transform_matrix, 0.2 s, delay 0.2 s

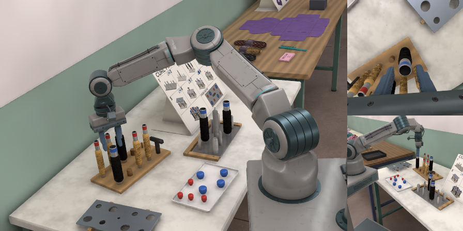R 609 -220 172, 0 0 -100, 84 55 0, 41. Base. Camera 194 993 906, 14 -88 -46, -99 -11 -10
matrix: -0.549 0.836 0.000 0.609 0.836 0.549 0.001 -0.220 0.001 0.000 -1.000 0.172; gripper: 0.041
base: 0.000 0.000 0.000

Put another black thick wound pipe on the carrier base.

matrix: -0.549 0.836 0.001 0.608 0.836 0.549 0.000 -0.220 0.000 0.001 -1.000 0.152
